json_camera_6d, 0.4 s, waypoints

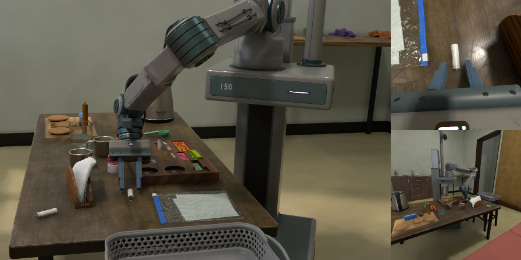R -172 146 1336, 6 94 -35, -99 0 -16, 32. Base. Camera 512, 4 -97 -26
{"arm": {"position": [-0.172, 0.146, 1.336], "rotation": [0.146, -0.351, -0.925, -0.987, 0.005, -0.158], "gripper": 0.032}, "base": [0.000, 0.000, 0.000]}

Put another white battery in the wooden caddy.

{"arm": {"position": [-0.170, 0.157, 1.333], "rotation": [0.151, -0.348, -0.925, -0.987, 0.006, -0.163], "gripper": 0.032}, "base": [0.000, 0.000, 0.000]}
